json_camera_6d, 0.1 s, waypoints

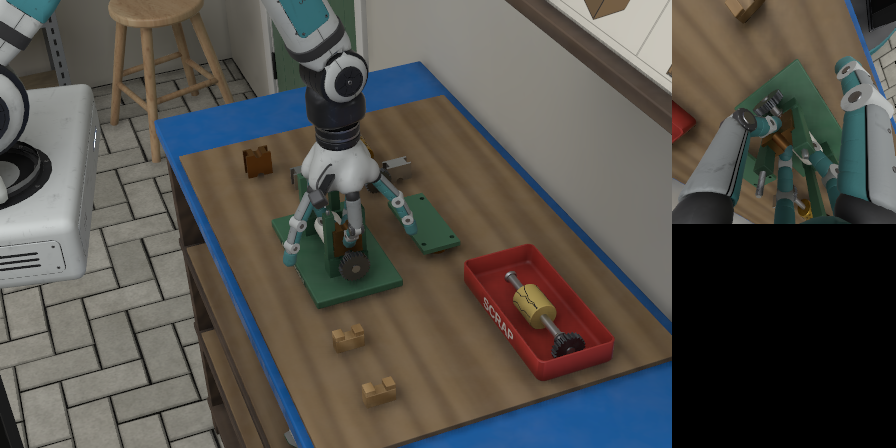R 12 11 1528, 6 82 57, -33 -52 79, 17, tips 0 -18 145, 89 -29 145, 8 13 144, -7 14 145, -89 -29 145. Base. Camera 986, -6 -81 -58
{"arm": {"position": [0.012, 0.011, 1.528], "rotation": [-0.942, 0.234, -0.240, -0.330, -0.520, 0.788], "gripper": 0.017, "thumb": [0.000, -0.018, 0.145], "index": [0.089, -0.029, 0.145], "middle": [0.008, 0.013, 0.144], "ring": [-0.007, 0.014, 0.145], "little": [-0.089, -0.029, 0.145]}, "base": [0.000, 0.000, 0.000]}

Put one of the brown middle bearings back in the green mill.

{"arm": {"position": [0.013, 0.022, 1.534], "rotation": [-0.943, 0.231, -0.241, -0.329, -0.521, 0.788], "gripper": 0.026, "thumb": [0.000, 0.023, 0.109], "index": [0.089, -0.029, 0.145], "middle": [0.007, -0.020, 0.123], "ring": [-0.006, -0.021, 0.122], "little": [-0.089, -0.028, 0.145]}, "base": [0.000, 0.000, 0.000]}
